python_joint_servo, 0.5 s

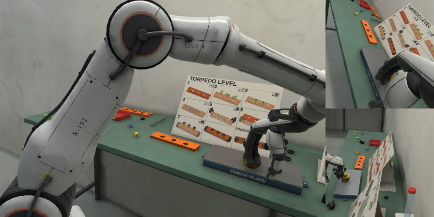R joints 27 24 84 12 91 -129, 621 -138 870, 1 0 -100, 44 90 1, 57, tips 22 25 176, 33 107 178, 9 100 176, -14 57 94, -30 56 84. Torso joints 324. Base. Camera 14 -413 1205, 60 75 -28, 79 -61 5
arm.servo_j([0.476, 0.423, 1.462, 0.206, 1.584, -2.259])
arm.gripper.move(0.057)
arm.move_thumb(0.022, 0.025, 0.176)
arm.move_index(0.033, 0.107, 0.178)
arm.move_middle(0.009, 0.100, 0.176)
arm.move_ring(-0.014, 0.057, 0.094)
arm.move_little(-0.030, 0.056, 0.084)
torso.move(0.324)
base.move(0.000, 0.000, 0.000)

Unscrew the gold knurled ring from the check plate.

arm.servo_j([0.442, 0.596, 1.200, 0.161, 1.645, -2.192])
arm.gripper.move(0.060)
arm.move_index(0.034, 0.108, 0.178)
arm.move_middle(0.009, 0.107, 0.178)
arm.move_ring(-0.014, 0.057, 0.093)
